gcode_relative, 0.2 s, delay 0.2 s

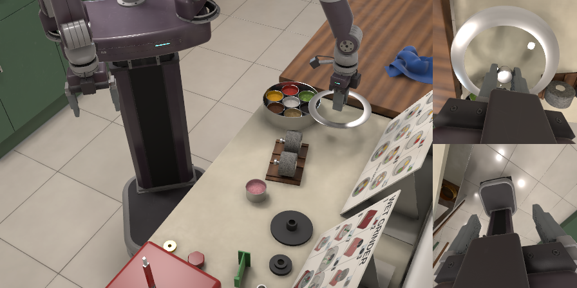R 327 -123 256, 0 0 -100, 0 -100 0, 94. L 278 574 99, 0 1 -100, 75 -66 0, 27. Camera 1374 61 1070, -72 8 -69, 17 98 -5

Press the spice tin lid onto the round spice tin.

T2 G91 G1 X-29.5 Y-32.9 Z-1.2 A0.0 B0.0 C0.0 S14.2
